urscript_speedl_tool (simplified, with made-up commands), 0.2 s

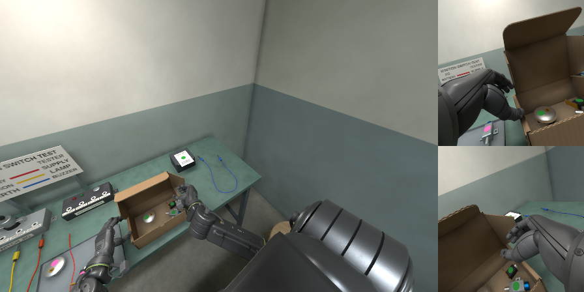R -172 533 344, -85 43 31, 34 0 94, 22, tips 13 22 105, 18 57 105, 3 57 105, -10 57 102, -23 59 91. L -347 575 227, 9 68 72, 53 58 -62, 46, tips 14 -11 105, 18 -70 105, 4 -69 105, -11 -70 102, -23 -71 92. Base. Camera 1504, 0 64 77, 100 0 0

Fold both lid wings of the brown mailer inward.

right: speedl(in_tool([0.038, 0.047, -0.070, 0.17, -0.07, -0.10]), a=5)
right: rq_move(188)
right: set_thumb([0.000, 0.000, 0.000])
right: set_index([0.000, 0.000, 0.000])
right: set_middle([0.000, 0.000, 0.000])
right: set_ring([0.000, 0.000, 0.000])
right: set_little([0.000, 0.000, 0.000])
left: speedl(in_tool([0.000, 0.000, 0.000, 0.00, 0.00, 0.00]), a=5)
left: rq_move(74)
left: set_thumb([-0.005, 0.006, -0.001])
left: set_index([0.000, 0.000, 0.000])
left: set_middle([0.000, 0.000, 0.000])
left: set_ring([0.000, 0.000, 0.000])
left: set_little([0.000, 0.000, 0.000])
set_base([0.000, 0.000, 0.00])
